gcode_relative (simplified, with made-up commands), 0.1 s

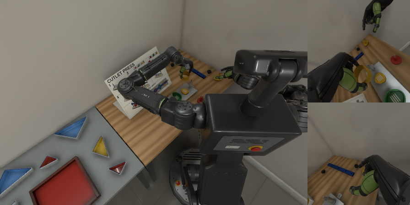R 447 -46 171, 44 64 -63, 83 -56 0, 44, tips 15 6 124, 15 87 125, 6 43 74, -10 40 66, -22 39 60. L 444 170 173, 1 0 -100, -60 80 -1, 36, tips 15 -10 124, 15 -78 125, 6 -45 63, -10 -42 56, -22 -42 51. Base. Camera -287 291 886, 58 8 -81, 6 -100 -6

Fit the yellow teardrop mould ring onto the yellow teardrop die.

T1 G91 G1 X0.0 Y0.0 Z0.0 A0.0 B0.0 C0.0 S44.2
T2 G91 G1 X-4.6 Y-2.9 Z-23.1 A0.1 B-0.1 C-2.3 S21.5
